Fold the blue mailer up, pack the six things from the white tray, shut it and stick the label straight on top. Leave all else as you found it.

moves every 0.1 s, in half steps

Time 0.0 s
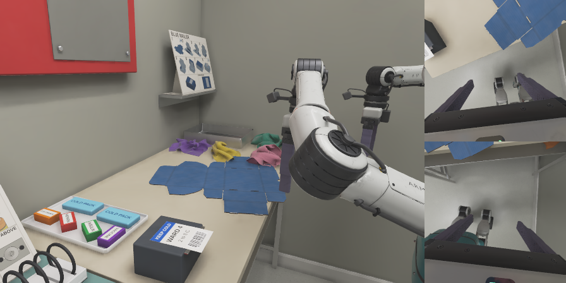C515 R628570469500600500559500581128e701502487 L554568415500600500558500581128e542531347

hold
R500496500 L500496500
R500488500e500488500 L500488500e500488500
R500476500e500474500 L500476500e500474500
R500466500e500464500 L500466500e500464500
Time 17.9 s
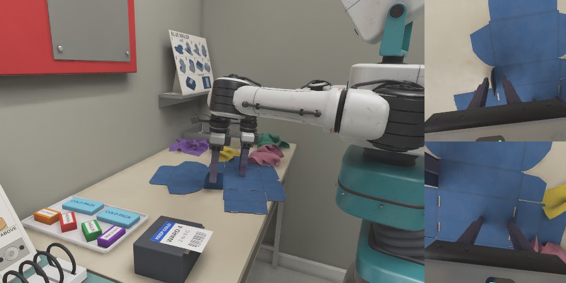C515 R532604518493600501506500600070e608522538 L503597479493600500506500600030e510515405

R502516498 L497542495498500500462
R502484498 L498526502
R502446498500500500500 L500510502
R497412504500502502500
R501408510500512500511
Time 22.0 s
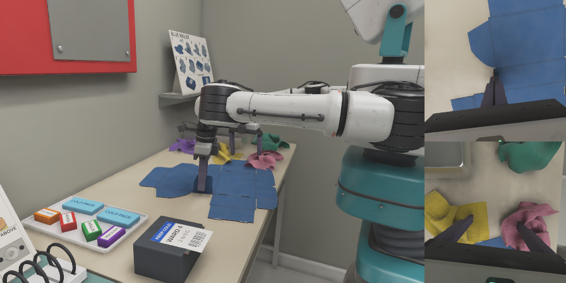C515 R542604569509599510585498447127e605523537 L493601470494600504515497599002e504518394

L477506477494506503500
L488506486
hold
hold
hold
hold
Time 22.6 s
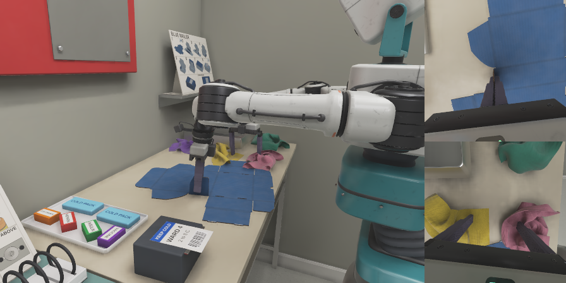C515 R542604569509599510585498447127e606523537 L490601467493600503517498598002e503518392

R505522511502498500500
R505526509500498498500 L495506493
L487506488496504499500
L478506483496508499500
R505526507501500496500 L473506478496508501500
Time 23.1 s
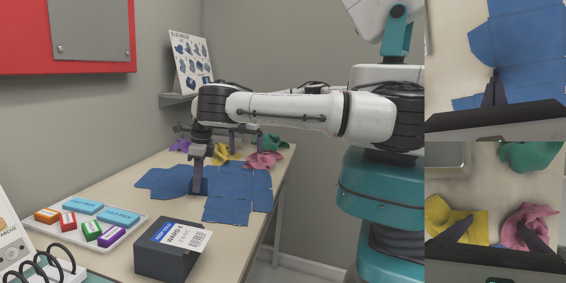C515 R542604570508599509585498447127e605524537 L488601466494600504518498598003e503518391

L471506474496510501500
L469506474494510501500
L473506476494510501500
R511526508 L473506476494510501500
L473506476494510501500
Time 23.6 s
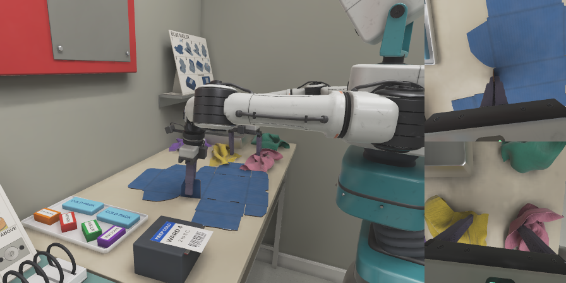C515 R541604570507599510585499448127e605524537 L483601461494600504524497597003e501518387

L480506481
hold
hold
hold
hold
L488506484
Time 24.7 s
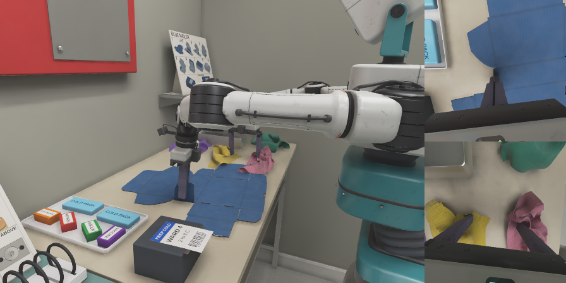C515 R541604570507599510585499447127e605524537 L478601454494600505525497597003e500517381

L483506475
hold
hold
L493506489
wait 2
R515496508
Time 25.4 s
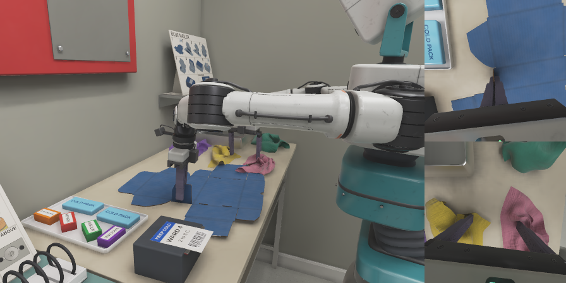C515 R541604570506599510586500448126e606524537 L477601452494600504525497597003e499517379

R513468506501502492496
R494444497503496494500
R478438487506486497481
R457456476510468497500
R440478467514454498486
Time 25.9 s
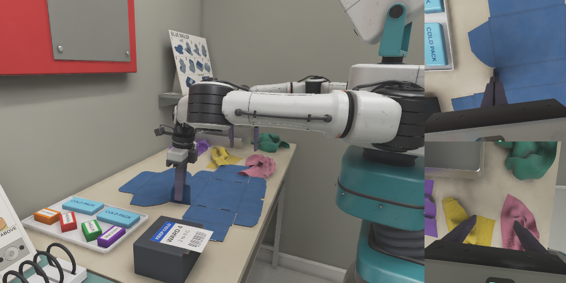C515 R538592568508598516591499459108e604518537 L476601451493600502527500596002e499516379

R429486462518448498500e466482483 Le498502502
R427488460518446498486
R427486460518446498500
R431492462516450498495
R446510470512462500500
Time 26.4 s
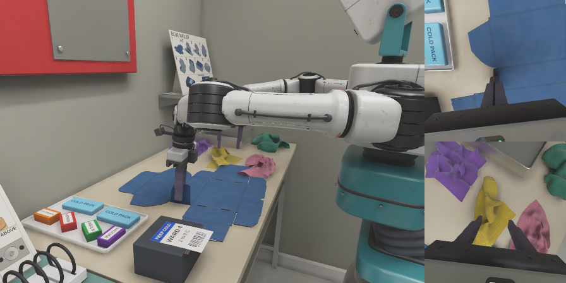C515 R518589557497594534600500509075e595515531 L476601451493600502527500596002e499516379

R464528481508476501500
R483524492504488501500
hold
hold
hold
hold
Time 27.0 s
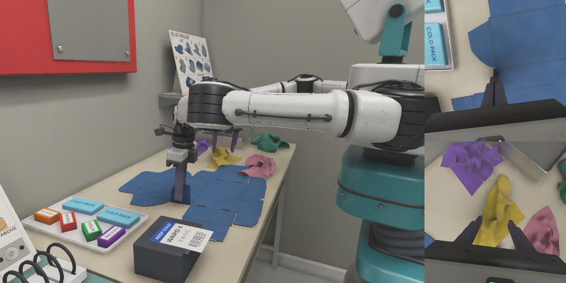C515 R514592554492593537598500520075e593516530 L476601451493600502527500596002e499516379

R501514494
R504528486
R504534482
R504532484
R501526490
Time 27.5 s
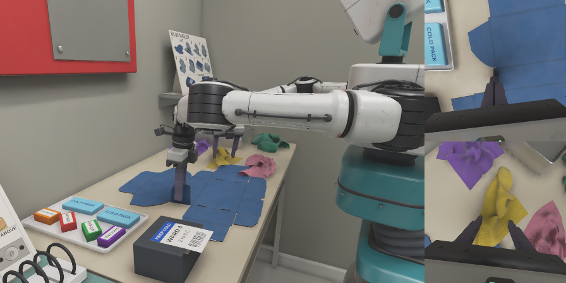C515 R514598551492593537598500520075e593519530 L476601451493600502527500596002e499516379

R501522496
R500522500
R500520500
R498512500
hold
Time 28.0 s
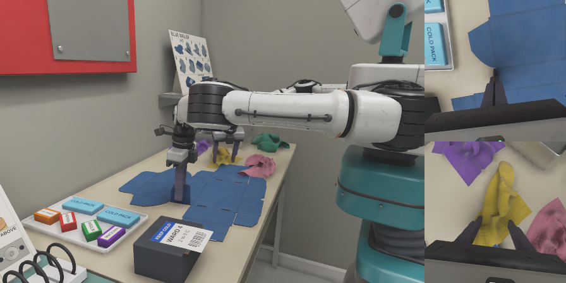C515 R515603550492593537598501520075e592521530 L476601451493600502526500596002e499516379

hold
R500506500500500500490
R500506500500500500490
R500506500500498498490
hold
R500506500498500500490
R502506500498500500496
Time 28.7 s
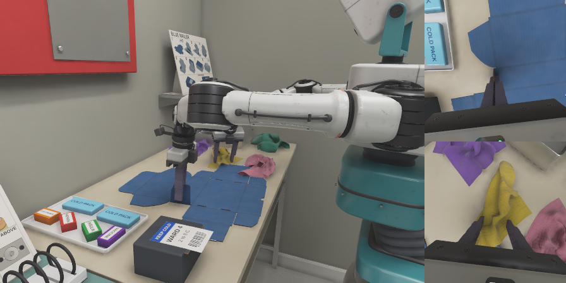C515 R514603550491593537598501521065e592521530 L476601451493600502527500596002e499516379

hold
hold
R502506500500500498503
hold
hold
R500506500500500500490
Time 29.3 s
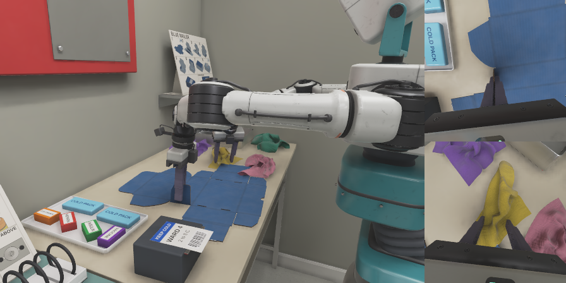C515 R514603550492593537598500521062e593521530 L476601451493600502527500596002e499516379

R500506500500500500490
R500506500500500498490
hold
R502506500498500498495
hold
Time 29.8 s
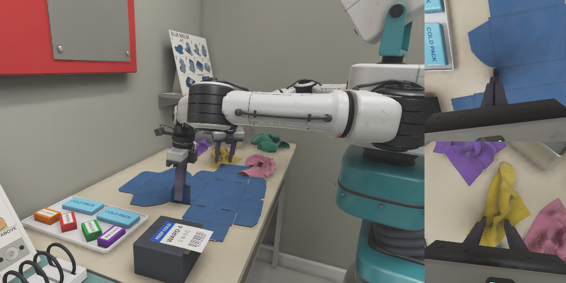C515 R514603550492593537598500521052e592521529 L476601451493600502527500596002e499516379

hold
R502506500500502500500
hold
R502506502500500498500
R502506500500500498490
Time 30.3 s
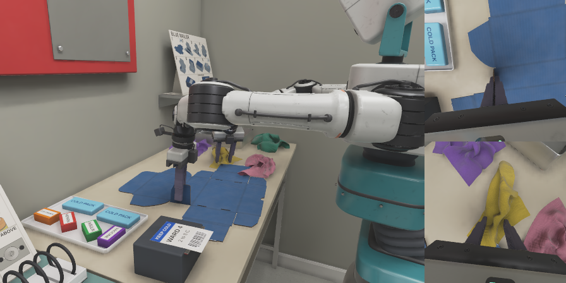C515 R514603550492593537598501520048e592521529 L476601451493600502527500596002e499516379

hold
R502506500500500498497
hold
hold
R502506502498500500490
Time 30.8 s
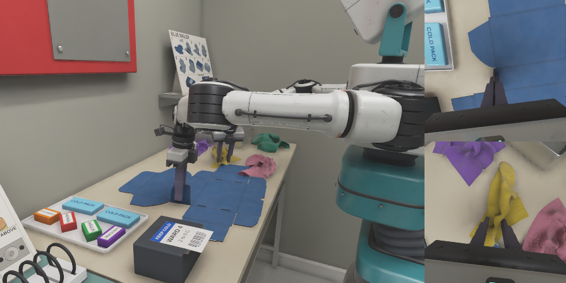C515 R514603550492592537598500520036e592521529 L476601451493600502527500596002e499516379

hold
R504506501500500498497
hold
hold
R502506500500500498490
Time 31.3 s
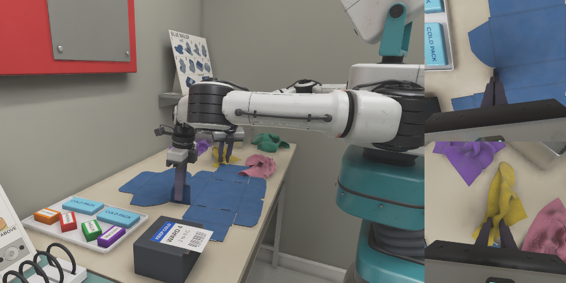C515 R514603550492592537598501520023e592521530 L476601451493600502527500596002e499516379

hold
R502506500498500498497
hold
R502506500500500500500
hold
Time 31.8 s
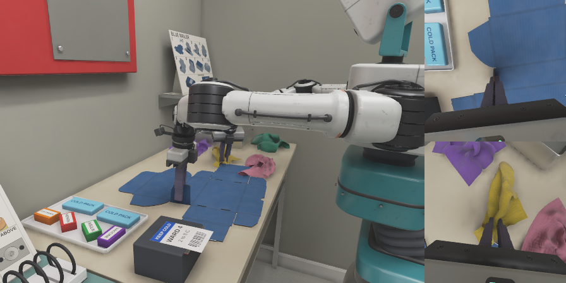C515 R514603550492593537598501520012e592521530 L476601451493600502527500596002e499516379

R502506500500500498494
R502506500500500498494
hold
hold
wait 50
R499504504
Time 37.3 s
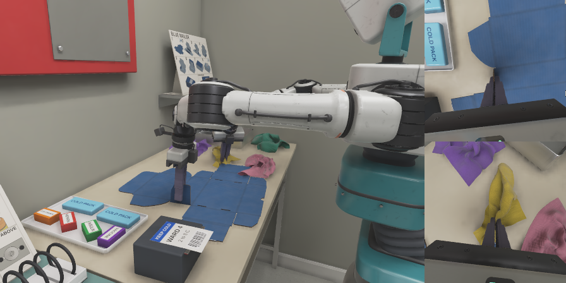C515 R514603550492592537598500520004e592521530 L476601451493600502527500596002e499516379

R499498508
R498492512
R496490516500500500495
R495494520
R493496521
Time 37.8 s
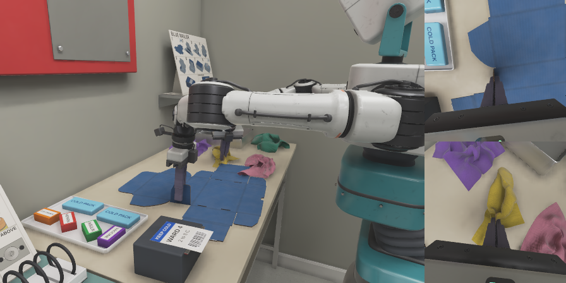C515 R514602553492593537598500520002e592521529 L476601451493600502526500596002e499516379

R495498524
R495500524
R496500526
R498498528
R498498526
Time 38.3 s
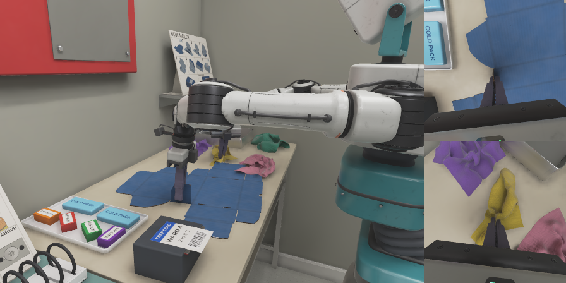C515 R512601558492593536598501521002e591522528 L476601452493600504525498597003e499516379

R501500520
R504500515
hold
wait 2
R502500516
R499500520
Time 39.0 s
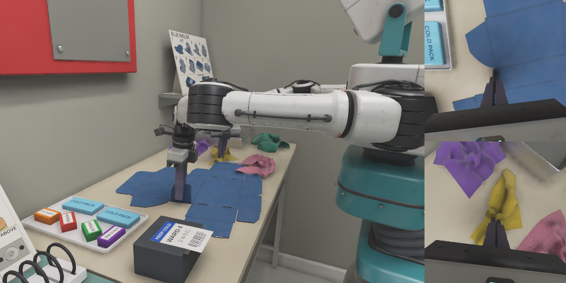C515 R511601559492593536598501521002e590522528 L476601452493600504525498597003e499516379

R499500522
R499500524
R501500524
R501500524
R500498526
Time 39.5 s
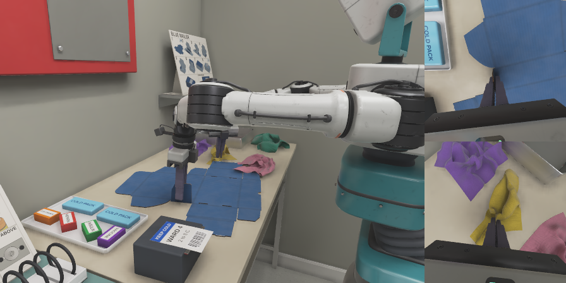C515 R509601561491593535598501521002e588523526 L476601453494600505525497597004e499516379

R500498526504502499500
R502498529
R502498529
R504498527
hold
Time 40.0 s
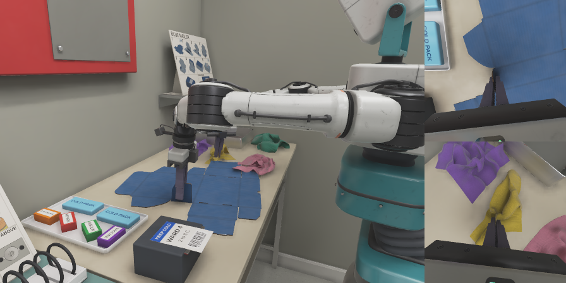C515 R507601562491593535598501521002e585523523 L476601454494600506525496597005e499517379

hold
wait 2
R511498508
R513498492
R511498479
R510500473
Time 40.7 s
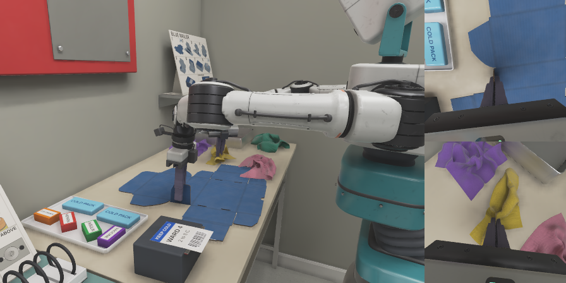C515 R509601559492592537598500520002e587522526 L476601451493600503526499596002e499516379

R505502462 L497506504498504500500
R503502464 L494506511498506500500
R503500480 L494506517500508500500
R502502498 L496506518500508500500
R501502506 L496506518500508500500
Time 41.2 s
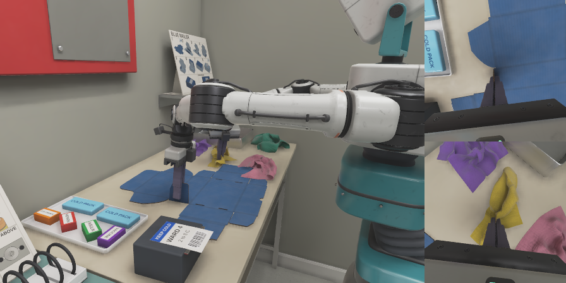C515 R510601553492593537598500520002e589521527 L474601454493600502531500595002e500517382

R499500508 L495506520500510500500
R499500508 L495506520500510500500
R499502506 L496506518500508500500
R499502504 L494506517500508500500
R499500506 L493506519502508500500
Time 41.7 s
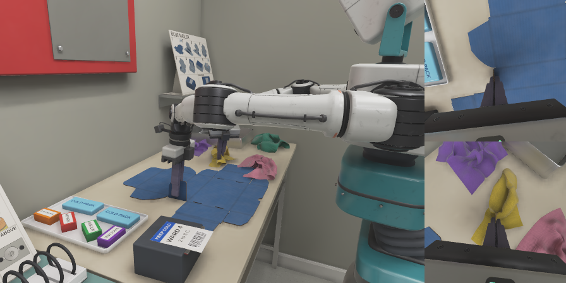C515 R511601555492593537598500520002e589522527 L473601459493600502538501592002e501518388

R499500508 L496506518502508500500
R499502506 L496506518500508500500
R499502506 L495506520500508500500
R501502506 L496506518500508500500
L498506512
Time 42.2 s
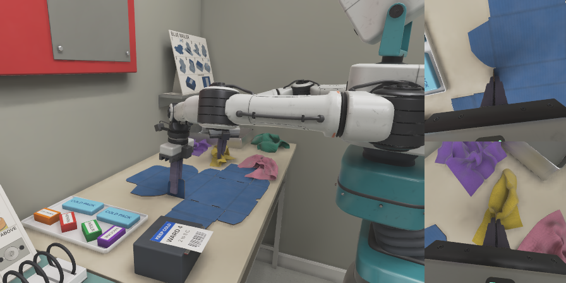C515 R511601557492593537598500520002e589522527 L471601463493600503545501589002e503519393

hold
hold
hold
hold
R502502518
R505502535
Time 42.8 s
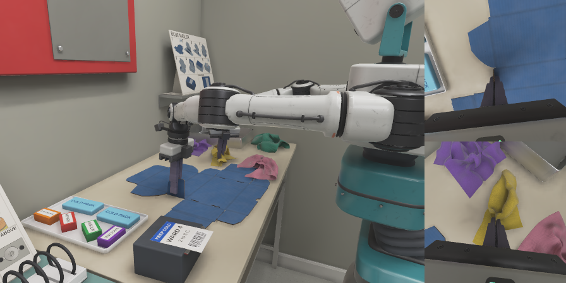C515 R511601559492593537598500520002e589522527 L471601463493600503545501589002e504519394

R507504539
R507504539
R507502539
R507502539
R507502539
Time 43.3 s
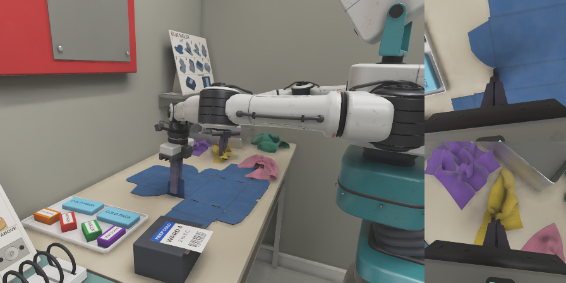C515 R513602570492593537598500520002e589523527 L471601463493600503545501589002e504519394

R505502537500500500523
R503502523
R501500508
hold
hold
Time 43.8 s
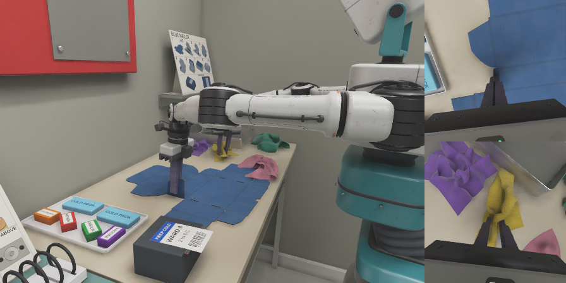C515 R514602574492593537598500520025e589524526 L471601463493600503545501589002e504519394

hold
R498500500500500500520
hold
R500494500500500500505
R500472502
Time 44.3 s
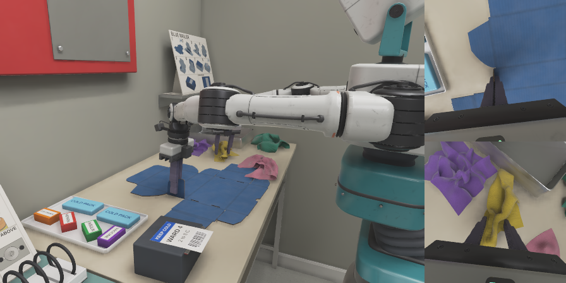C515 R514600574492593537598500520050e589524527 L471601463493600503545501589002e504519394

R500450502
R501430496
R506424489498504500500
R528442461494512501500
R548466430490520501504
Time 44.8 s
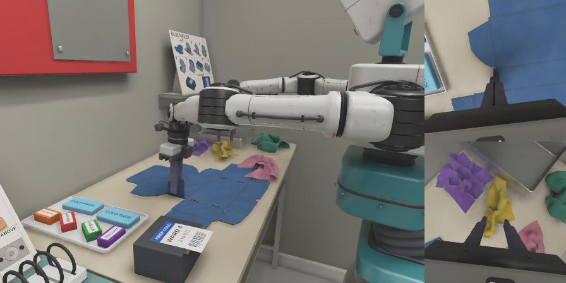C515 R516584570493593536599501516050e595514531 L471601463493600503545501589002e504519394

R560486413488526500500
R563498406488530500506
R564504402486530500500
R564504402486530500508
R566504404486530500500e537490513
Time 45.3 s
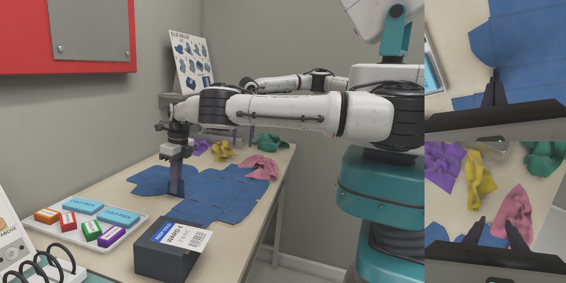C515 R536582542500597526599504487058e609511539 L471601463493600503545501589002e504519394

R566504404484528500500e537496513
R564504402484528500500e531500510
R564504402486530500504
R561508406486530500500
R554516415486526500500
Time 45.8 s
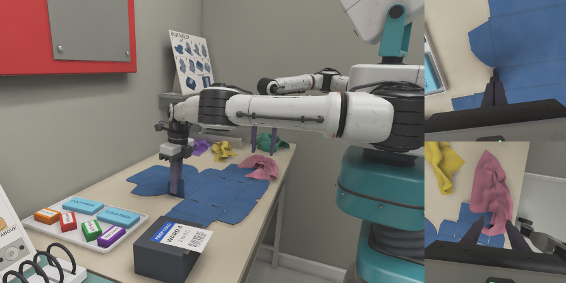C515 R554583517503599513592502461062e618510542 L471601463493600503545501589002e504519394

R536538442490516499500
R516554472494508497500
R505540491
R500514498
hold
hold
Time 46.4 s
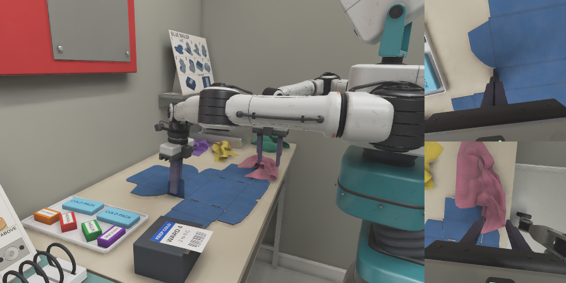C515 R558591511505599510590500456062e619515542 L471601463493600503545501589002e504519394

hold
R500518500
R502536498
R502542498
R502540498
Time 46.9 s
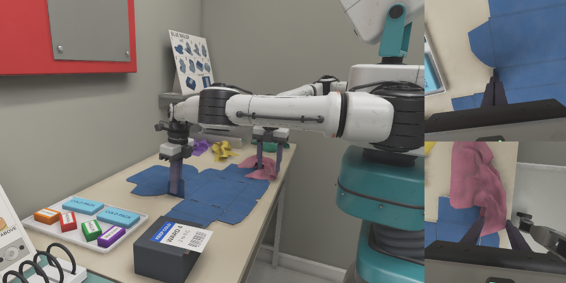C515 R558598511505599510590500456062e618517542 L471601463493600503545501589002e504519394

R500532500
R500524500
R500522500
R500520500
R500514500
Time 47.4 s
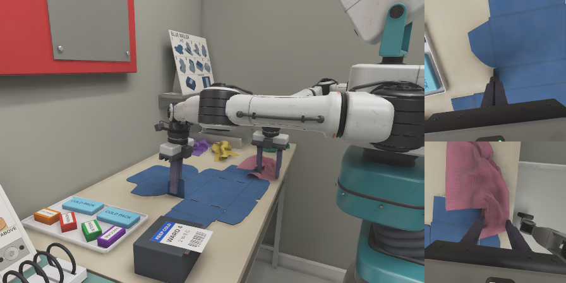C515 R558603511504599510590501456061e618520542 L471601463493600503545500589002e504519394

R500512500498500500490
hold
hold
hold
hold
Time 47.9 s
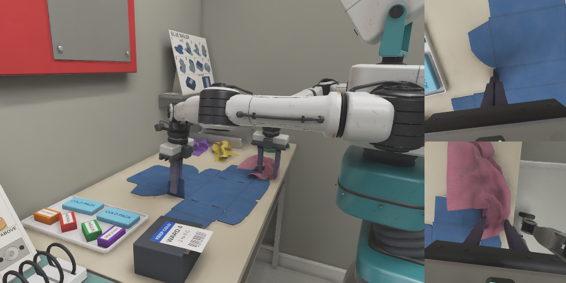C515 R557603511503599510590502455051e619520542 L471601463493600503545500589002e504520394

hold
R504508499499500496490
hold
hold
hold
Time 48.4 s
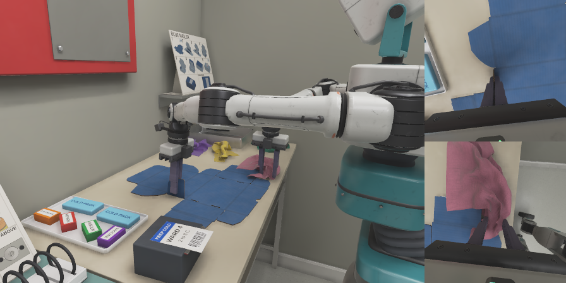C515 R558604511503599510589501455042e618521542 L471601463493600503545500589002e504519394

R504508501500500498490
hold
R504506499498500498497
hold
hold
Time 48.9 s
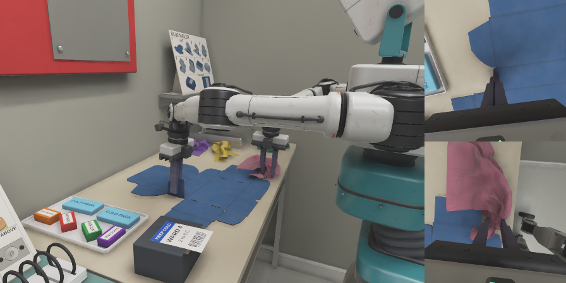C515 R558604511503599510589502455030e619521542 L471601464493600503545500589002e504519394

R504506501501500496490
hold
hold
R504506499498500498490
hold
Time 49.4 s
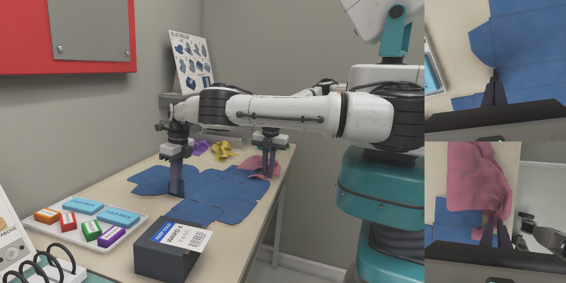C515 R558604511504599510589501455011e618520542 L471601464493600503546500589002e504519394

R504506501500500498497
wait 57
R504504501
hold
R508500501
R514496502498500498495
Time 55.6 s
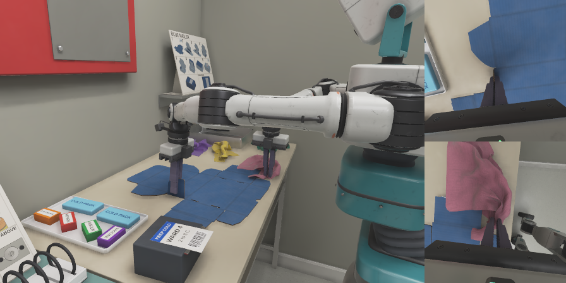C515 R558603511504599510589501455008e619520542 L471601464493600503546500589002e504519393

R518494504
R519494507
R522496505
R523498507
R523500507
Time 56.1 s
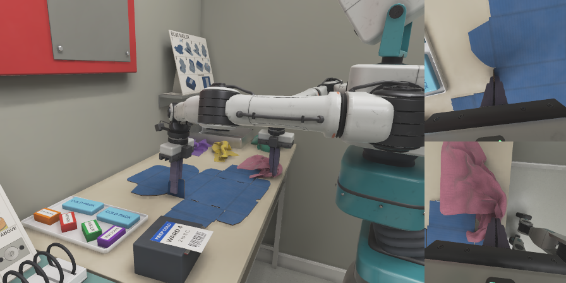C515 R564602512505599509589500455002e625520543 L471601464493600503546500589002e504519393

R523500507e522494503
R524500505e522490503
R520498505
R514500504
hold
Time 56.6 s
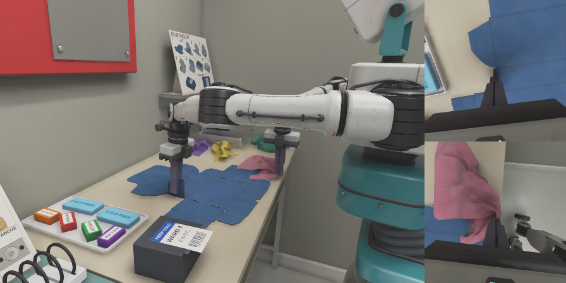C515 R570602514504599509589500455002e630518544 L471601464493600503546500589002e504519394

hold
hold
hold
R498480514
R496458526
R498450530
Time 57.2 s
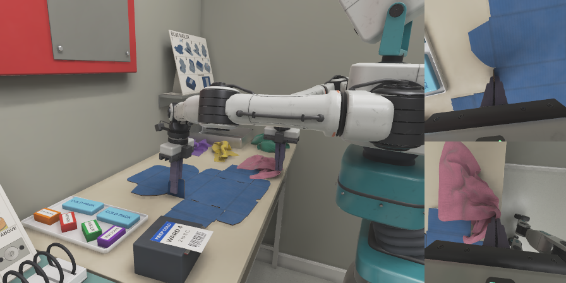C515 R570597517504599509589500455002e632517545 L471601464493600503546500589002e504519394

R498452530
R500454532
R497454534
R499458538
R500462542
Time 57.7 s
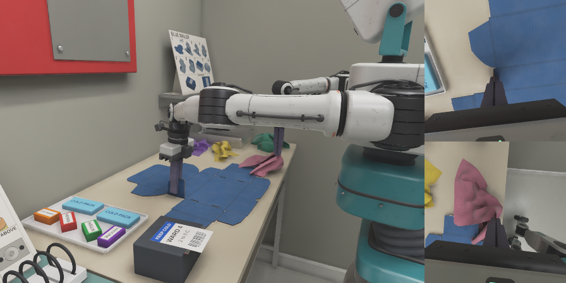C515 R569585525504600509589500455002e637512545 L471601464493600503545500589002e504519394

R501466549
R501468555502500500500
R500472557
R504476559 L495506495500502502500
R505476563
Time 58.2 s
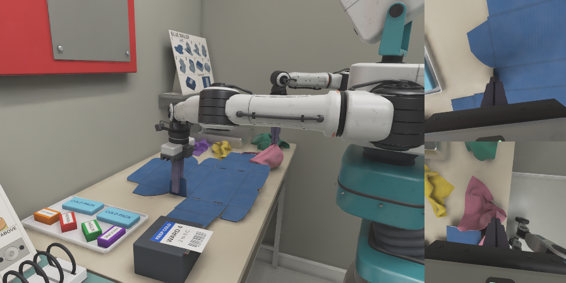C515 R568576538503600508590501456002e641511545 L472601465495600505544498590002e504519394

R507474566
R511474568
R515476569
R514476571507502493490
R512474570
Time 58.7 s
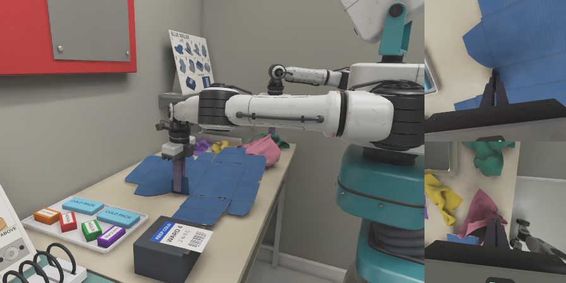C515 R567569554502600507590501456000e641510544 L474600467497600507544495589005e504520393

R512472570e490484499
R499476554
R497486534
hold
hold
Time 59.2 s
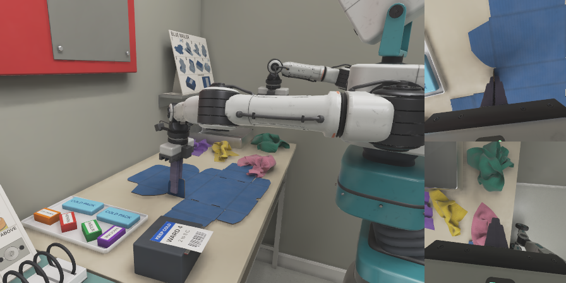C515 R569564566504599509590500456000e639507544 L471601464494600504546499589002e503519393

hold
hold
R483514465502500500515 L498502498498500500528
R467526429504500499529 L498494498
R463530416505500497500 L500466498
